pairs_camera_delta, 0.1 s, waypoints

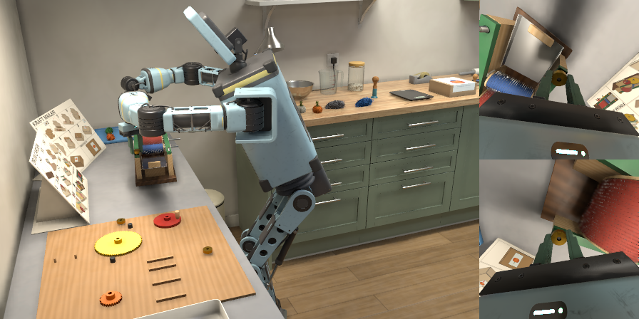R -495 -150 2250, 4 93 36, 73 22 -65, 27. L -426 -39 1958, 3 93 36, -82 23 -53, 27. Base. Camera 1620, -4 -93 -36

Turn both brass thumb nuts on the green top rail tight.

R: position x=-1 y=+1 z=+1 rotation rx=-0.1 ry=+0.6 rz=+0.5 grip=-9 | L: position x=+0 y=-1 z=+0 rotation rx=+0.0 ry=+0.6 rz=+0.2 grip=-9 | base forward=+0 left=+0 turn_left=+0.0
